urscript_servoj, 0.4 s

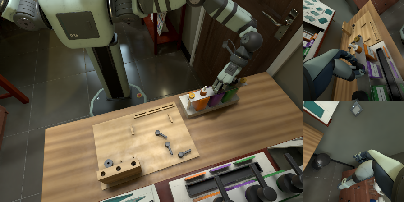R joints 169 36 41 88 78 -27 -37, 475 -328 1239, 1 1 -100, 96 -29 1, 81, tips 13 -10 103, 18 89 104, 3 90 105, -11 90 102. L joints 140 57 -44 57 -66 -55 -57, 386 577 941, -1 0 -100, -68 73 1, 34, tips 21 -17 104, 20 -62 105, 5 -65 104, -8 -34 50. Torso joints 697. Base. Camera 812 277 1536, -54 1 -84, 7 100 -3
servoj([2.9512, 0.6347, 0.7082, 1.5345, 1.3616, -0.4636, -0.6537]) # right
rq_move(0) # right
set_thumb([0.013, -0.010, 0.103]) # right
set_index([0.018, 0.089, 0.104]) # right
set_middle([0.003, 0.090, 0.105]) # right
set_ring([-0.011, 0.090, 0.102]) # right
servoj([2.4491, 1.0003, -0.7635, 0.9901, -1.1598, -0.9655, -0.9877]) # left
rq_move(148) # left
set_thumb([0.021, -0.017, 0.104]) # left
set_index([0.020, -0.062, 0.105]) # left
set_middle([0.005, -0.065, 0.104]) # left
set_ring([-0.008, -0.034, 0.050]) # left
set_torso([0.697])
set_base([0.000, 0.000, 0.0000])

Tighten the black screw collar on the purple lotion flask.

servoj([2.9548, 0.6360, 0.7087, 1.5377, 1.3637, -0.4638, -0.6531]) # right
servoj([2.5560, 0.6161, -1.0927, 1.6305, -0.8617, -0.2292, -0.6761]) # left
rq_move(114) # left
set_thumb([0.012, -0.011, 0.104]) # left
set_index([0.020, -0.066, 0.105]) # left
set_middle([0.005, -0.068, 0.105]) # left
set_ring([-0.008, -0.034, 0.056]) # left
set_base([0.000, 0.000, -0.0004])
